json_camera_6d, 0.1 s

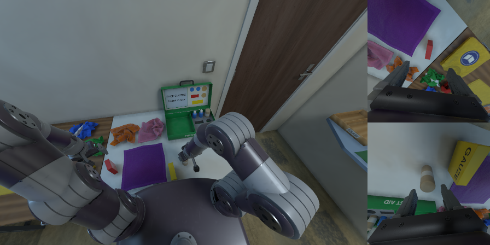R 9 204 747, -16 40 90, -83 43 -34, 60. L -447 176 616, -11 50 86, -79 48 -38, 94. Base. Head -9 52. Camera 837, 0 -62 -78
{"right": {"position": [0.009, 0.204, 0.747], "rotation": [0.528, 0.808, -0.260, -0.833, 0.434, -0.342], "gripper": 0.060}, "left": {"position": [-0.447, 0.176, 0.616], "rotation": [0.600, 0.723, -0.342, -0.792, 0.476, -0.383], "gripper": 0.094}, "base": [0.000, 0.000, 0.000], "head": [-0.152, 0.900]}

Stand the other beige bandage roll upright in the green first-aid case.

{"right": {"position": [0.009, 0.214, 0.760], "rotation": [0.533, 0.807, -0.254, -0.828, 0.436, -0.353], "gripper": 0.060}, "left": {"position": [-0.447, 0.176, 0.616], "rotation": [0.600, 0.723, -0.342, -0.792, 0.476, -0.383], "gripper": 0.094}, "base": [0.000, 0.000, 0.000], "head": [-0.152, 0.899]}
